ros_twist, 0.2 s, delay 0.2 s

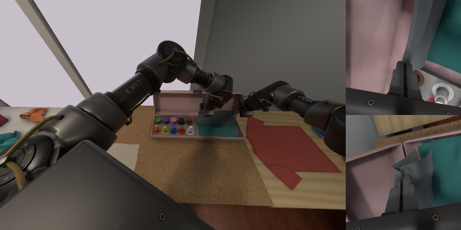R 764 -48 947, 44 25 -86, -75 -42 -51, 2. L 665 130 946, 44 24 -86, -76 -42 -51, 2. Base. Head 30 47. Camera 119 40 1463, 59 34 -73, 50 -87 0

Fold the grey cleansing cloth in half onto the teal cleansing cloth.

right_twist: {linear: {x: 0.037, y: 0.022, z: 0.014}, angular: {x: 0.00, y: 0.00, z: 0.00}}
right_gripper: {position: 0.000}
left_twist: {linear: {x: 0.036, y: 0.020, z: 0.016}, angular: {x: 0.00, y: 0.00, z: 0.00}}
left_gripper: {position: 0.000}
cmd_vel: {linear: {x: 0.000, y: 0.000}, angular: {z: 0.00}}
head: {pan: 0.00, tilt: 0.00}
